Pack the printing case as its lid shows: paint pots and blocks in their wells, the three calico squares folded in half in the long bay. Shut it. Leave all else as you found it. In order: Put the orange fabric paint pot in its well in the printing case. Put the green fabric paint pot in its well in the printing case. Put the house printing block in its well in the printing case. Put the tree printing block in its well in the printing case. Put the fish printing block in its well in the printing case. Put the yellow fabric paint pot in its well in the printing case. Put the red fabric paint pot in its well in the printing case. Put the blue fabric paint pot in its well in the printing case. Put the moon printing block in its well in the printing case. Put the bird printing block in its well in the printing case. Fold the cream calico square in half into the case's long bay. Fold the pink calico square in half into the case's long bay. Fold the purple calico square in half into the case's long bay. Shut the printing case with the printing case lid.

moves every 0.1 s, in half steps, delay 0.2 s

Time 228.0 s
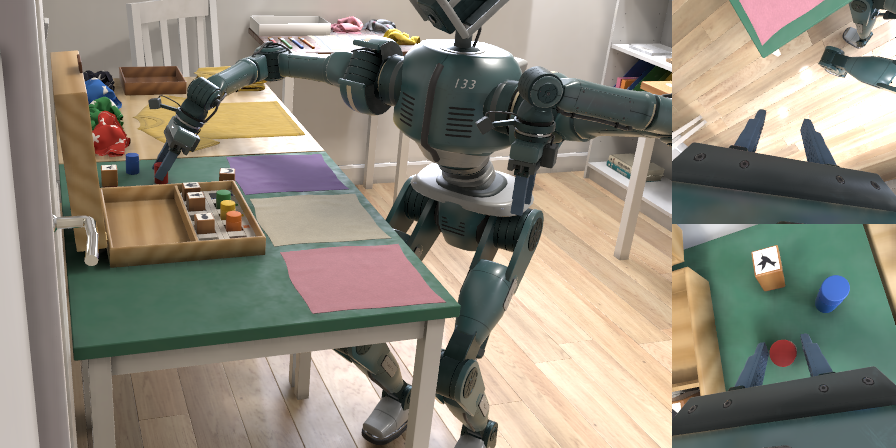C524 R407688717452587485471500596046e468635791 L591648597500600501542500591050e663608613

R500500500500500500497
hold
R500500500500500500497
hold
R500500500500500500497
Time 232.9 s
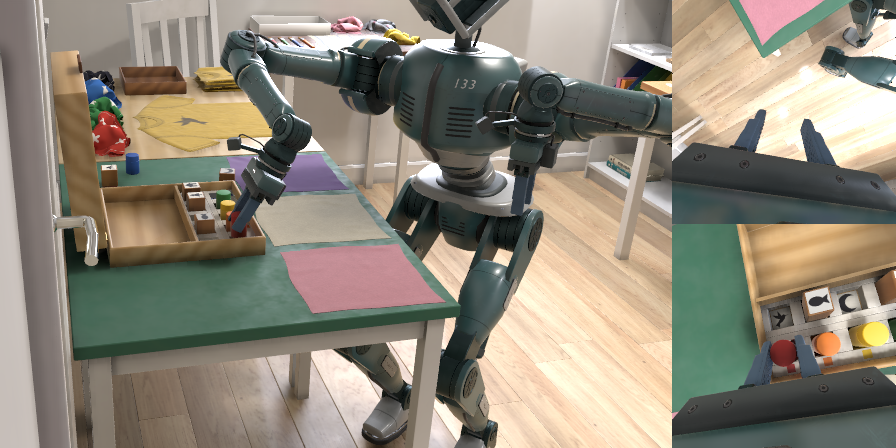C524 R461681634452586485470500595031e457611708 L591648597500600501542500591050e663608613

R499514502
R500516500
R500516500
R500514500
R500512500
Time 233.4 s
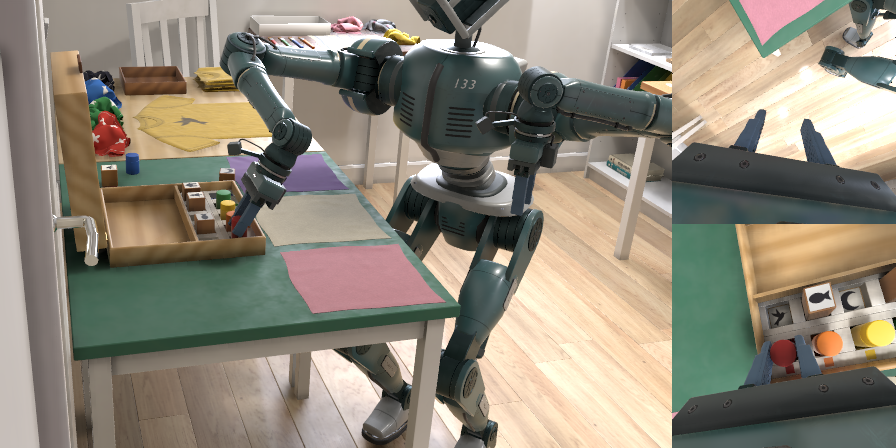C524 R461684634452586485469500595031e456613707 L591648597500600501542500591050e663608613

hold
R500502500500500500505
hold
hold
hold
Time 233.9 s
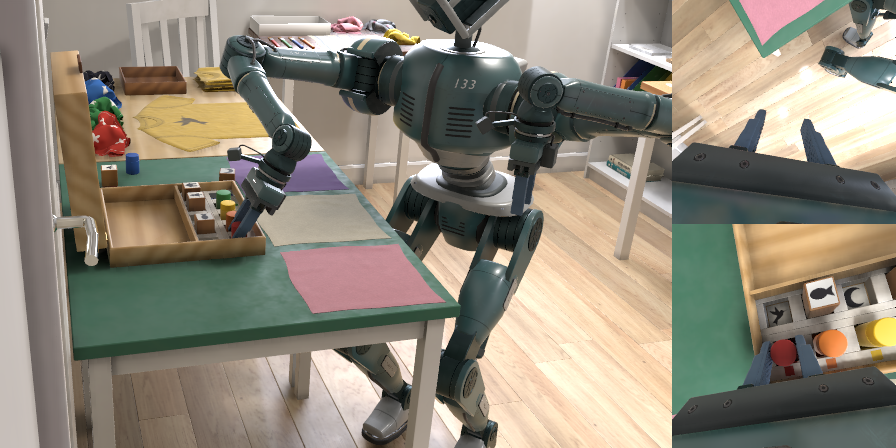C524 R461686634452586485469500595036e456614707 L591648597500600501542500591050e663608613

R500488500
R498472499
R498446499e503470510
R499432504e503462516
R487438518e495468530
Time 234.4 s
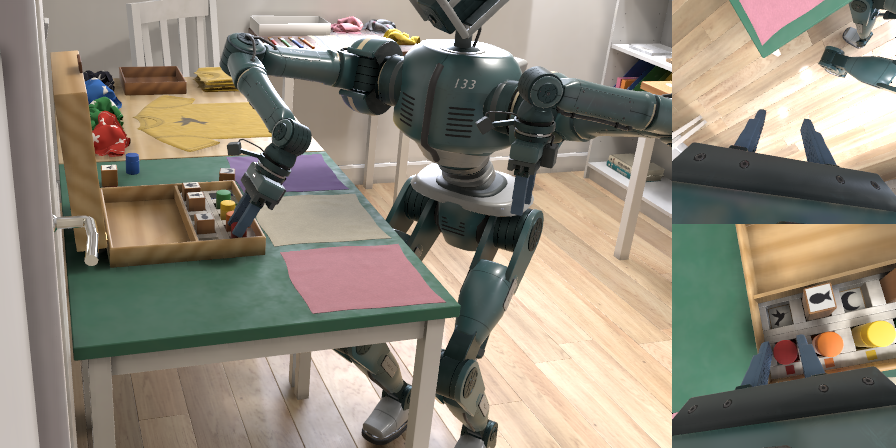C524 R460680634452586485469500595036e457611708 L591648597500600501542499591050e663608613

R473456537501502498503
R458478555
R449494566
R445500571
R445500571500500500503
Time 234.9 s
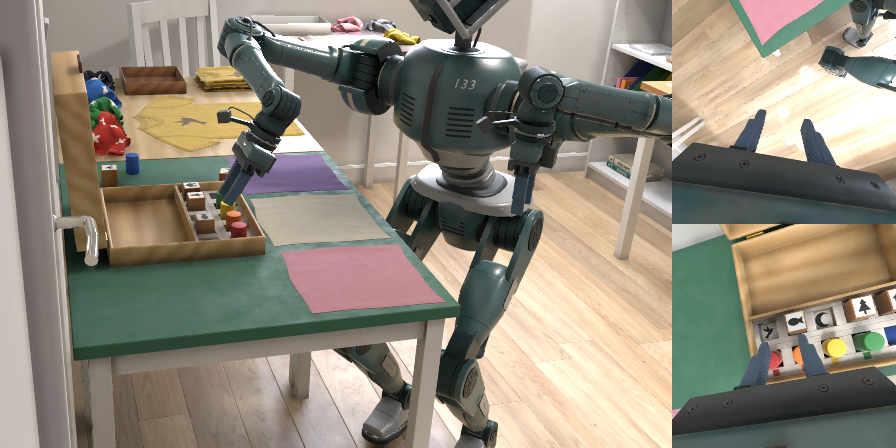C524 R452670645453587485470500595039e452607723 L591648597500600501542499591050e663608613

R445502571
R445502571e495514581
R445500571e500512584
R444500573499502502503
R445502571
